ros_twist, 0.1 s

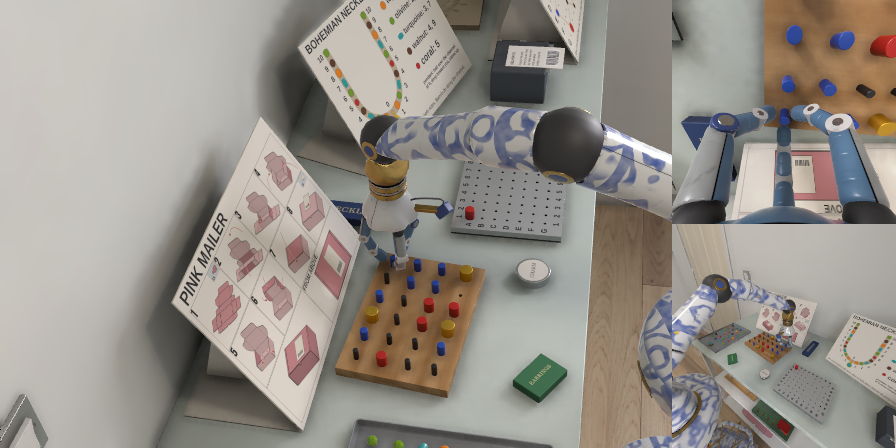R 570 -251 862, 0 -1 -100, 74 67 -1, 21, tips 0 -19 147, 16 9 147, -15 9 147. Camera 641 924 2017, 1 -74 -67, -99 7 -10

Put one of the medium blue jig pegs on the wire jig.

twist: {linear: {x: 0.000, y: 0.000, z: 0.000}, angular: {x: 0.00, y: 0.00, z: 0.00}}
gripper: {position: 0.010}
thumb: {thumb_x: 0.000, thumb_y: 0.000, thumb_z: 0.000}
index: {index_x: -0.011, index_y: -0.006, index_z: 0.000}
middle: {middle_x: 0.012, middle_y: -0.007, middle_z: 0.000}
